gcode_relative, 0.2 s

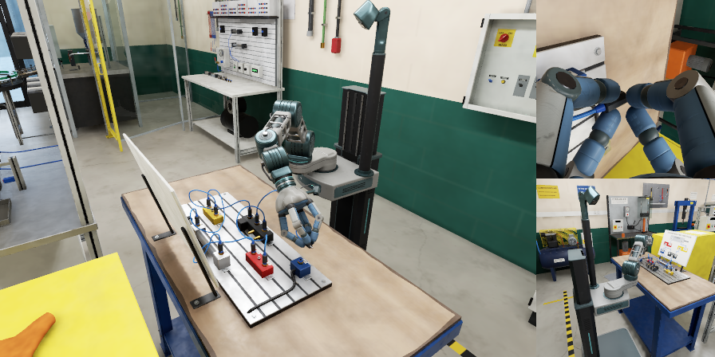R 556 562 129, 3 75 -66, 68 47 57, 15, tips 0 -20 156, 14 0 154, 0 14 154, -20 0 156. Base. Camera 1052 1200 706, -45 -78 -43, -87 50 -1

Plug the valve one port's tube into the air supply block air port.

G91 G1 X13.5 Y0.1 Z-24.0 A-2.3 B2.2 C-4.5 S0.3
M100 (thumb) 0.0 2.3 -1.2
M100 (index) -3.0 0.0 -2.5
M100 (middle) 0.0 -2.9 -2.5
M100 (ring) 3.6 0.0 -2.2
